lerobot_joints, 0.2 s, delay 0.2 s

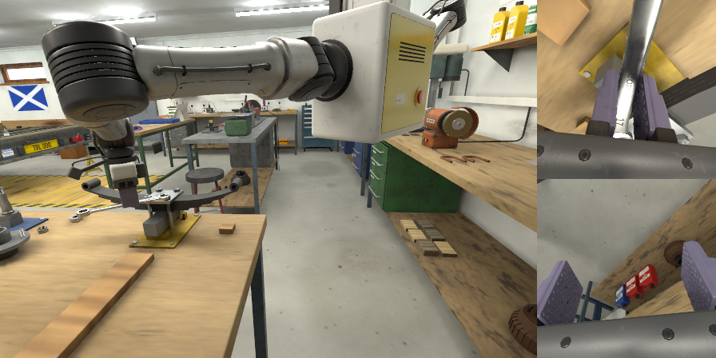R joints 19 125 -22 139 114 -66 31, 275 -416 336, 0 0 -100, 0 -100 0, 94. L joints 59 89 -79 109 83 -72 96, 372 526 133, 0 0 -100, 96 -26 0, 18. Torso joints 446. Base. Camera -348 710 383, 70 -65 -30, -69 -72 -4
{"right_j1.pos": 19.1, "right_j2.pos": 125.2, "right_j3.pos": -22.0, "right_j4.pos": 138.8, "right_j5.pos": 113.8, "right_j6.pos": -66.4, "right_j7.pos": 31.1, "right_grip.pos": 100, "left_j1.pos": 59.4, "left_j2.pos": 89.3, "left_j3.pos": -78.7, "left_j4.pos": 109.3, "left_j5.pos": 83.1, "left_j6.pos": -71.9, "left_j7.pos": 95.6, "left_grip.pos": 19, "t1.pos": 445.6, "forward.pos": 0.0, "left.pos": 0.0, "turn_left.pos": 0.0}

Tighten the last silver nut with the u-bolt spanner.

{"right_j1.pos": 19.0, "right_j2.pos": 125.2, "right_j3.pos": -22.0, "right_j4.pos": 138.8, "right_j5.pos": 113.7, "right_j6.pos": -66.4, "right_j7.pos": 31.1, "right_grip.pos": 100, "left_j1.pos": 60.5, "left_j2.pos": 92.2, "left_j3.pos": -76.6, "left_j4.pos": 110.3, "left_j5.pos": 85.3, "left_j6.pos": -74.5, "left_j7.pos": 103.9, "left_grip.pos": 0, "t1.pos": 445.7, "forward.pos": -0.1, "left.pos": 0.1, "turn_left.pos": 0.0}
